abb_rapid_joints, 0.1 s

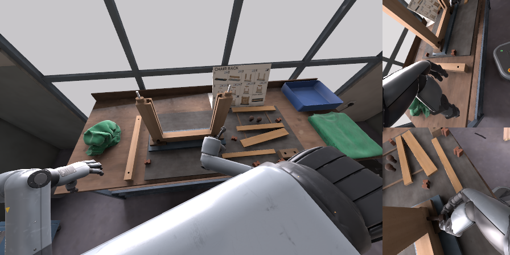R joints -14 41 -40 119 -7 -90 -146, 389 -303 79, 75 -18 -63, -63 -46 -62, 4, tips 17 31 123, 25 58 125, 6 45 64, -14 43 56. L joints -13 26 6 129 47 -92 -51, 407 317 175, 3 22 -97, -48 86 18, 80, tips 17 1 123, 28 -94 125, 6 -95 125, -17 -95 121. Torso joints 799. Base. Head -24 55. Camera 116 -29 742, 52 -23 -82, -41 -91 0
T_ROB_R: MoveAbsJ [-13.9,40.9,-40.3,119.1,-6.7,-89.8,-146.3], vmax, fine, tool0;
T_ROB_R: g_MoveTo 4.3;
T_ROB_R: Set_thumb [17.0,30.8,122.9];
T_ROB_R: Set_index [24.5,58.2,124.6];
T_ROB_R: Set_middle [5.6,44.9,63.5];
T_ROB_R: Set_ring [-13.6,43.0,55.9];
T_ROB_L: MoveAbsJ [-13.2,26.4,5.5,128.9,46.6,-91.7,-50.8], vmax, fine, tool0;
T_ROB_L: g_MoveTo 79.6;
T_ROB_L: Set_thumb [16.9,1.4,123.5];
T_ROB_L: Set_index [27.9,-94.4,125.1];
T_ROB_L: Set_middle [5.6,-95.0,124.6];
T_ROB_L: Set_ring [-16.9,-95.0,121.2];
Set_torso [798.5];
Set_base [0.0,0.0,0.0];
Set_head [-23.9,55.0];

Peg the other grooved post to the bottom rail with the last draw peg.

T_ROB_R: MoveAbsJ [-17.3,46.7,-42.0,119.7,-12.0,-79.7,-146.5], vmax, fine, tool0;
T_ROB_R: g_MoveTo 0.0;
T_ROB_R: Set_thumb [20.5,45.9,118.1];
T_ROB_R: Set_index [23.5,43.8,118.7];
T_ROB_R: Set_middle [5.6,45.0,63.5];
T_ROB_R: Set_ring [-13.5,43.1,55.9];
T_ROB_L: MoveAbsJ [-13.2,26.4,5.5,128.8,46.6,-91.7,-50.8], vmax, fine, tool0;
T_ROB_L: g_MoveTo 80.1;
T_ROB_L: Set_thumb [17.0,1.4,123.4];
T_ROB_L: Set_index [28.0,-94.4,125.0];
T_ROB_L: Set_middle [5.6,-94.9,124.5];
T_ROB_L: Set_ring [-16.9,-95.2,121.2];
Set_base [0.1,0.0,0.0];
